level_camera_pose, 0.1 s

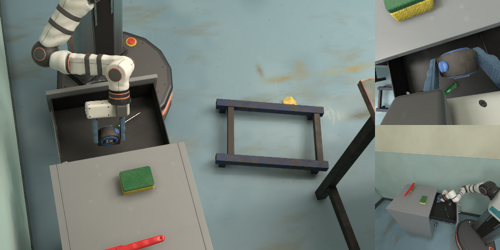R -46 1696 875, 6 77 -63, -98 -9 -20, 70. Camera 1834, 8 87 48, 100 -10 0
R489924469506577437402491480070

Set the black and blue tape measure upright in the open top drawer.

R487936471510578438402496478060
